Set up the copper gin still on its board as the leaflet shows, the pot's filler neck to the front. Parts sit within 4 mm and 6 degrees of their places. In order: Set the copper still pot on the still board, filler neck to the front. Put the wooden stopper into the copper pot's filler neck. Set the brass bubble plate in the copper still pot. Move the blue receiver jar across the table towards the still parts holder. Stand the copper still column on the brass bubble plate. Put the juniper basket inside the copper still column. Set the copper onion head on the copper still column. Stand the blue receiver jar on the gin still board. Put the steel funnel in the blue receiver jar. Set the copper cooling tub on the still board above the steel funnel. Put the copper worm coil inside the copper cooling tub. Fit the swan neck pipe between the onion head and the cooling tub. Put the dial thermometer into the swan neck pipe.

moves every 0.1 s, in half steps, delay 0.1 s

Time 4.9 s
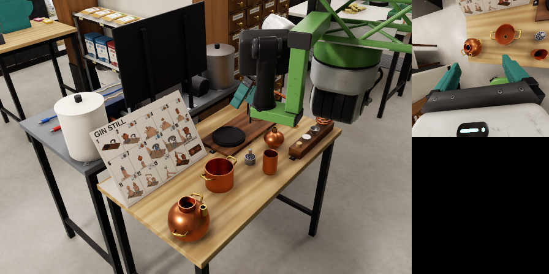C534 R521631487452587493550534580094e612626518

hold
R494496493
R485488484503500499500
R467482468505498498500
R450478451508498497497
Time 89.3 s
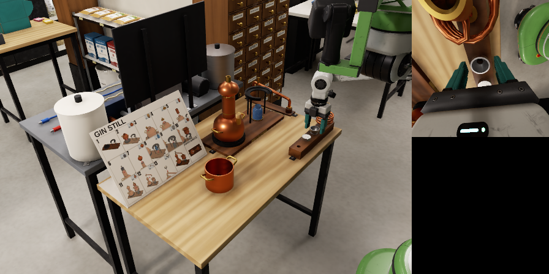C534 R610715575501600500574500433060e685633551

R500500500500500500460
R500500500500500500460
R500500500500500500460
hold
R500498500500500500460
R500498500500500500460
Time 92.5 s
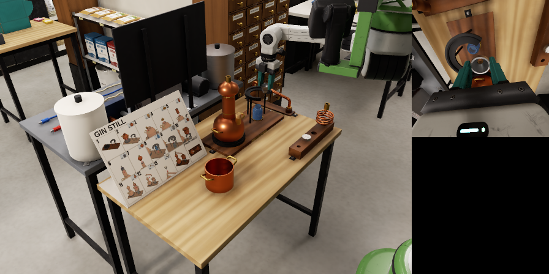C534 R558681617496600503574505433040e637616580

R477550521
R493542508
R502524501
hold
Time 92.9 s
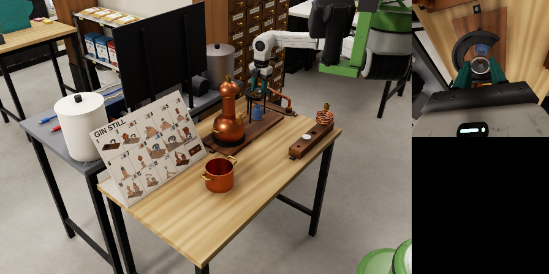C534 R553690621496600504574506433040e628620580

hold
R502500501
hold
hold
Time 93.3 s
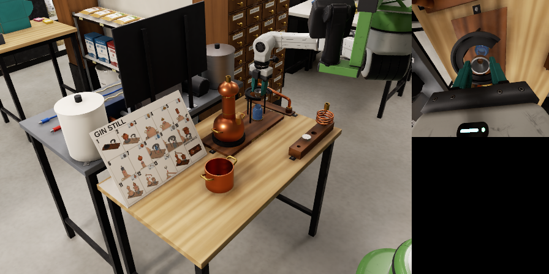C534 R553690621496600505574506433040e629621580

hold
R501510498
R501524498
R500536500
R500538500
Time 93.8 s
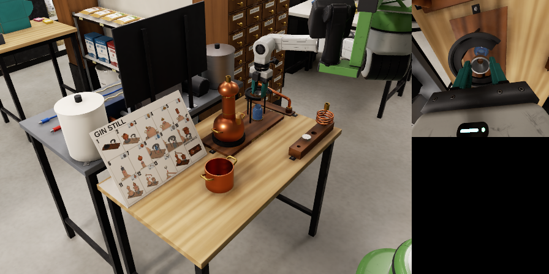C534 R553693621496600504574506433040e628622580

R502532501
R500524500
R500518500
R500516500
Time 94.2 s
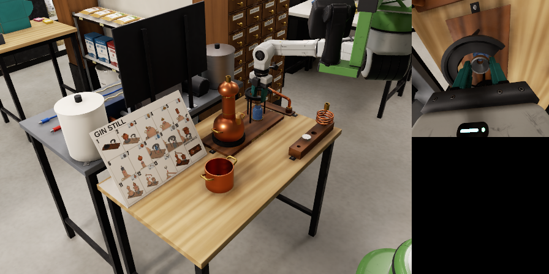C534 R553700621496600505574506433040e627625579

R500516500
R500514500
R500508500
hold
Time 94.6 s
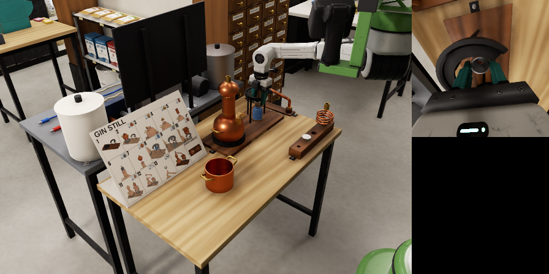C534 R554703621496600505574506433040e627627579

hold
R500500500500500500510
R500500500500500500507
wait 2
R501500498
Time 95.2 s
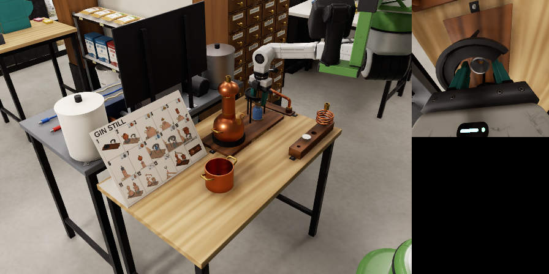C534 R553703621496600504574506433050e627627579

hold
hold
hold
R500482500
R501464498
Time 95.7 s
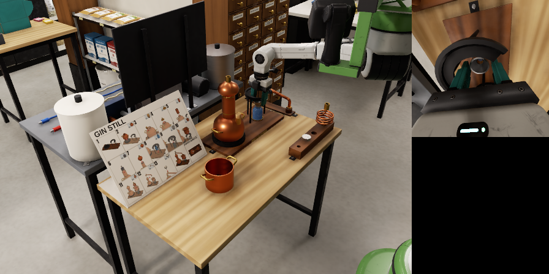C534 R554703621496600505574506433047e627627579

R503444497
R505434493500498500500
R504434478502492501500
R505448455501484498500e530480501
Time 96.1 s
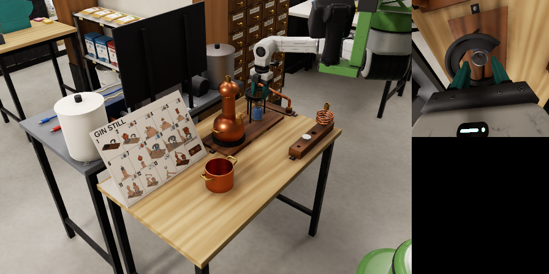C534 R554693620495600505574507433047e629622580

R505468431501474496500
R504480416503466497497
R504488412504464495500
R503490413504462495500
